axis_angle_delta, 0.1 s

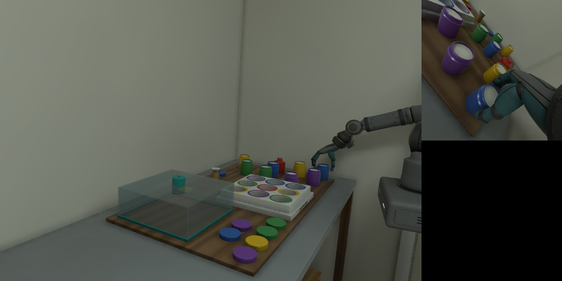R 379 -297 66, 0 0 -100, 100 0 0, 59, tips 13 4 105, 17 76 106, 3 74 105. Base. Camera 312 1167 420, 38 -91 -18, -92 -39 4

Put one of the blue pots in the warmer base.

position: 0.0 0.0 -0.3; gripper: 5.0; thumb: 0.0 0.4 0.0; index: 0.0 -0.4 0.0; middle: 0.0 -0.5 0.0
